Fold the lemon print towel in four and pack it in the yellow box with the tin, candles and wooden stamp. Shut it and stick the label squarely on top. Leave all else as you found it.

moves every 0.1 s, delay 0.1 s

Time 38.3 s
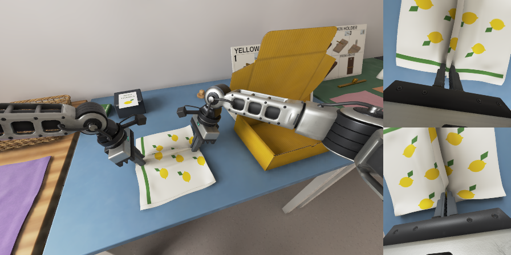C542 R501609342469595491471500596003e576550304 L460609330531594510529501404011e386533287 E503543

R501498499 L499498499500500500495
R501496500 L499497500500500500495
R501495500 L499496500
R501497500 L499497500
hold
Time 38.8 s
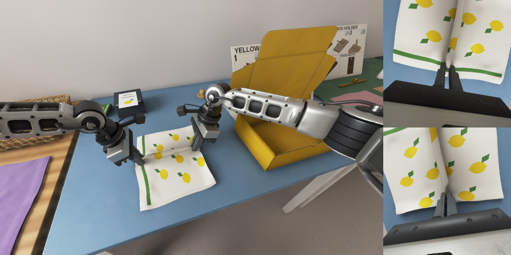C542 R502608342469595490470500596003e576550304 L459608329531594510529500404010e385533286 E503543

R501500501 L500500500
hold
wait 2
R500503500 L500503500
R500506500 L500507500
R500508500 L499508500
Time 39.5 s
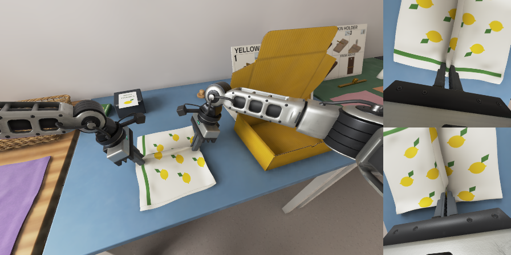C542 R502608342469595490471500596003e576550304 L460608329531594510529500404010e385533286 E503543

R500508500 L499507500
L499506500
R501506500
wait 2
L499506500499500501540
L499506500499500501540
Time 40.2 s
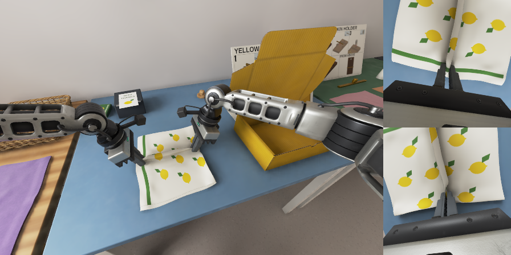C542 R502609342469595491471500596003e576551304 L460609330532594510529501404010e386533287 E503543

L499506500499500500540
L499506499499500500533
hold
hold
hold
